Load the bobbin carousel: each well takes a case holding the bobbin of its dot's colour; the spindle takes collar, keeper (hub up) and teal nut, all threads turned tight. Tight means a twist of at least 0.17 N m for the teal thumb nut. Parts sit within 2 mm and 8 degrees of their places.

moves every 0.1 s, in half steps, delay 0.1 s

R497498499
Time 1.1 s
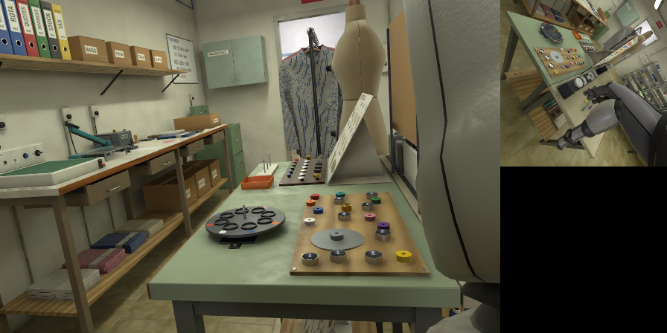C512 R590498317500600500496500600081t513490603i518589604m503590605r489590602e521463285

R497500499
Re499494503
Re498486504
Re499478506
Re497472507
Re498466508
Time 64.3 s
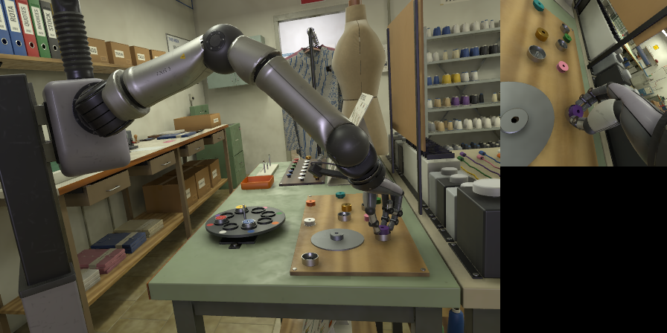C512 R557571415500600500583500555019t513523604i520555605m505555605r491536547e491480429

Rt500497500i500504500m500504500
Rt500496500i500505500m500505500
Rt500496500m500505500r500498503
Rm500503500r500499504
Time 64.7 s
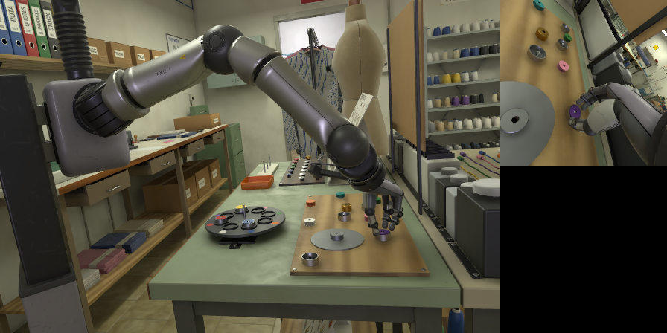C512 R557571415500600500583500555028t512520604i520560605m506560605r491536547e491480429

Rt500496500i499504500m500503500r500499504
R499502503r500499505
R499508503m500502500
R499510503r500499503
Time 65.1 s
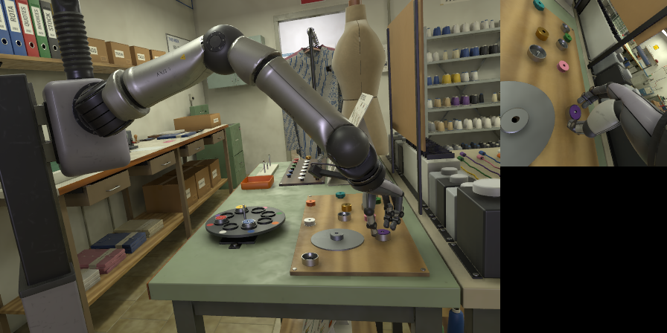C512 R557572415500600500583500555035t512516604i520564605m506563605r492534553e491481429

R498508501t500504500i500496500m500496500
R498504501t500505500i500490500m500492500r500500501
Ri500495500m500495500
R498500501t500504500i500495500m500495500
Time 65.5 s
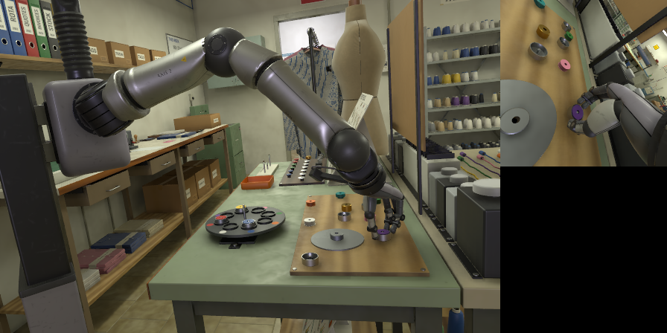C512 R557573415500600500583500555027t512519604i520558605m506559605r492534555e491482428

Rt500501500i500499500m500499500
Rt501506499i500496499m500497499r500500499
Rt501512497i499494498m499495498r500500497
Rt501513497i499493498m499494498
R498496501t501514497i499493499m500493498
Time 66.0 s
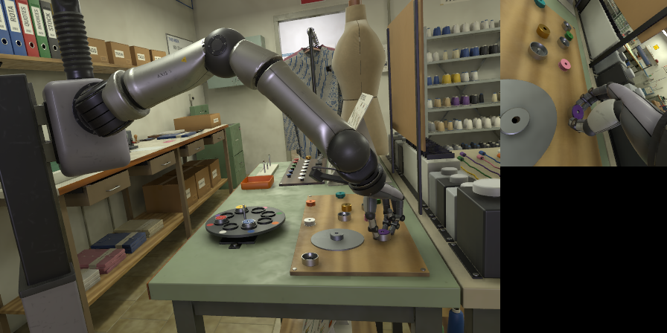C512 R557574415500600500583500555023t512521604i520556605m505557605r492534553e491482428

R498488501i499493498r500500498
R495476503500498500500i499492498r500500498
R480466510500490500500r500500498
R462460522500478500500
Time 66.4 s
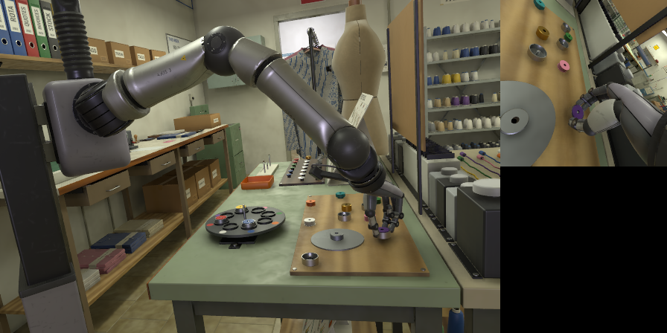C512 R557571415500600500582500557023t512521604i520556605m506556605r492534551e490479429

R435458536500466500500r500500498e480440513
R415458549500458500500
R394458560500452500500
R379460567500448500500r500501498
